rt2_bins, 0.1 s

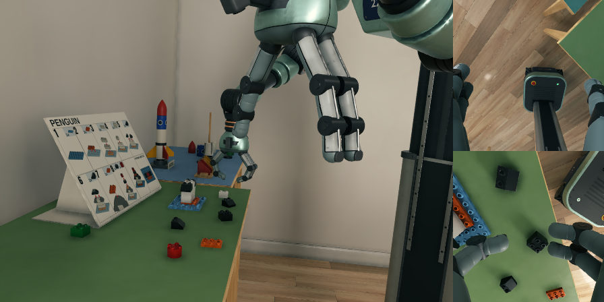R 238 -431 97, 0 0 -100, -55 84 0, 40, tips 0 -29 130, 12 28 131, -12 28 130. L 593 189 315, 0 0 -100, 0 -100 0, 126, tips 0 75 145, 12 -74 147, -12 -74 147. Base. Camera 837 469 349, -53 -83 -15, -85 53 6

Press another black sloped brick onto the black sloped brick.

0 126 124 126 128 128 95 174 128 128 128 128 128 128 128 128 128 128 128 128 128 128 128 0 128 128 128 128 128 128 128 128 128 128 128 128
